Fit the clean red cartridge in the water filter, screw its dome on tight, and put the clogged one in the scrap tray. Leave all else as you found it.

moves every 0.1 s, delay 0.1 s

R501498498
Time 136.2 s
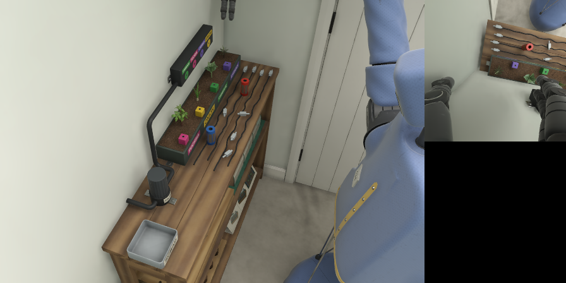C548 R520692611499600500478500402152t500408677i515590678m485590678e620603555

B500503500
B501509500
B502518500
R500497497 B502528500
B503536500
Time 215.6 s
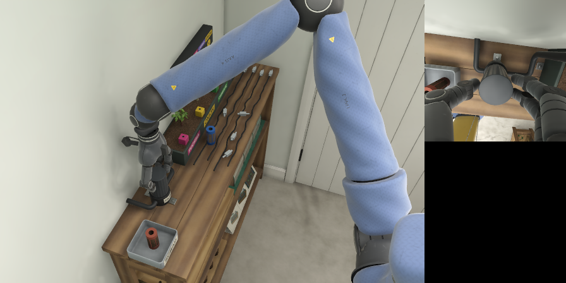C548 R458742436500600500514500599054t500461677i515537678m485538678e560610451

R501499499500482500500t500501500i500495500m500496500
R501499499500495500500i500500501m500500501e498506506
R501498498t500513497i500492498m500492499e498504503
R501499499500507500500t500528491i500480494m500481495e498505504
R501499499500522500500t500539484i500469490m500471491
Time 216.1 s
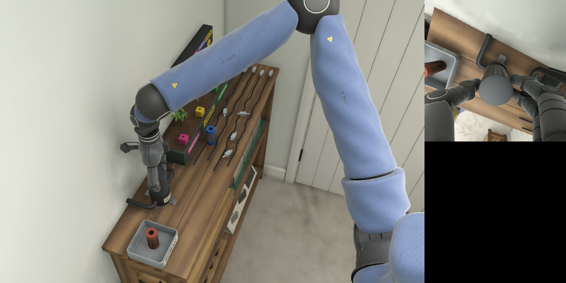C548 R458742436500600500499500600049t500464676i515535678m485535678e561613455

R500499499501536500500t500535486i500472491m500474492
R500499499501545500500t500534488i500473492e497514512
R500499499500548500500t500531489i500475493m500477493
R501499500500548500500t500530490i500476493m500478494
R501499499501549500500t500528491i500477494m500479495e497514512
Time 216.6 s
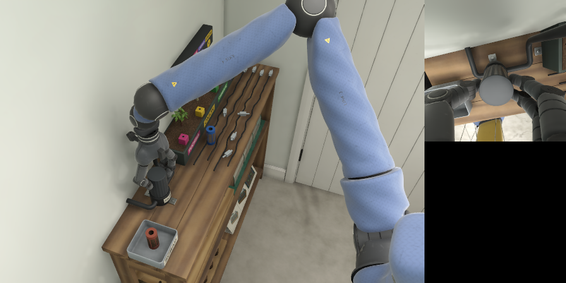C548 R458743436500600500574500567047t500465676i515534678m485534678e560619461

R501499499501549500500i500478494m500480494
R501499499501548500500t500527491
R501499499501548500500m500480495e498514510
R501499499500548500500
R501499499500549500500
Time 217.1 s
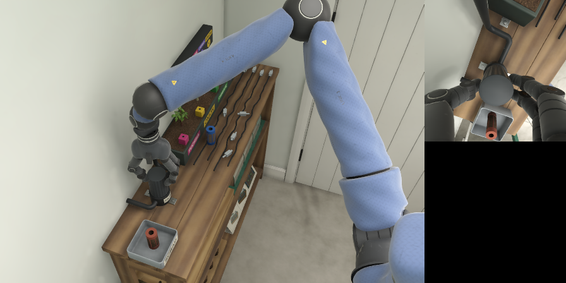C548 R458743436500600500598500481047t500465676i515534678m485534678e560626466

R501499499501549500500
R501499499501548500500e497513509
R501499499500548500500
R501499499500548500500
R501499499501548500500e497512507
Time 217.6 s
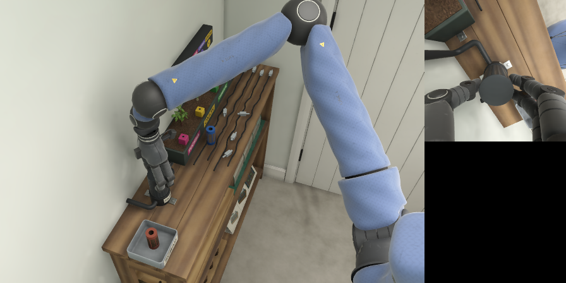C548 R458743437500600500551500414047t500465676i515534678m485534678e560630469

R501499498501547500500
R501499498501546500500
R501499498501546500500e497511506
R501498498500546500500
R501499498500546500500
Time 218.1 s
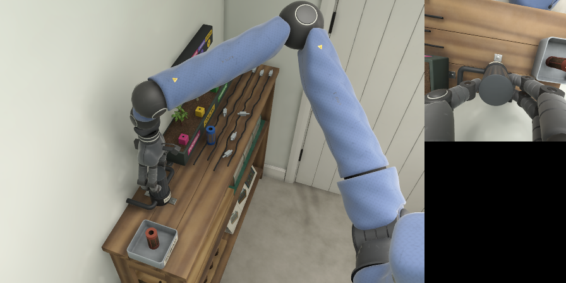C548 R458743437500600500465500407047t500464676i515534678m485534678e559635473

R501499498501546500500t500526492i500479494m500481495e497509505
R501499498501546500500
R501499498501546500500
R501499498500544500500e499492494
R501499498500541500500m500482495e501481488
